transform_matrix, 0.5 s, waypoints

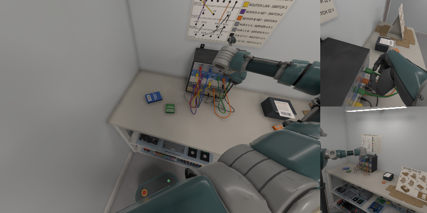R 430 -576 213, 40 -31 -86, -62 -78 0, 2, tips 18 33 106, 19 56 108, 6 44 73, -10 40 65, -21 39 58. Base. Camera 119 -33 631, 53 -21 -82, -37 -93 0
matrix: 0.675 -0.620 0.400 0.430 -0.536 -0.785 -0.311 -0.576 0.507 -0.005 -0.862 0.213; gripper: 0.002; thumb: 0.018 0.033 0.106; index: 0.019 0.056 0.108; middle: 0.006 0.044 0.073; ring: -0.010 0.040 0.065; little: -0.021 0.039 0.058
base: 0.000 0.000 0.000

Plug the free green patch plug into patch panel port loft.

matrix: 0.648 -0.656 0.386 0.435 -0.568 -0.754 -0.330 -0.581 0.508 -0.006 -0.861 0.215; gripper: 0.000; thumb: 0.019 0.048 0.098; index: 0.022 0.043 0.099; middle: 0.006 0.044 0.067; ring: -0.010 0.040 0.059; little: -0.020 0.040 0.054
base: 0.000 0.000 0.001
